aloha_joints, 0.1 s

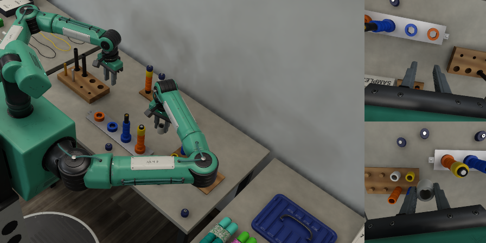R joints 97 50 -90 114 -84 93 -127, 525 -218 204, 0 0 -100, -19 98 0, 34. L joints 102 34 -91 105 100 -93 71, 546 112 235, 0 0 -100, 1 100 0, 33. Torso joints 597. Base. Camera -439 -969 1477, 59 40 -71, 65 -75 12
[1.772, 0.592, -1.589, 1.839, 1.752, -1.618, 1.242, 0.30, 1.695, 0.866, -1.565, 1.986, -1.462, 1.628, -2.214, 0.30, 0.597, 0.000, 0.000, 0.000]

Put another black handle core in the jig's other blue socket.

[1.767, 0.692, -1.609, 1.829, 1.732, -1.620, 1.132, 0.30, 1.711, 0.766, -1.567, 1.987, -1.443, 1.618, -2.153, 0.25, 0.597, 0.000, 0.000, 0.000]
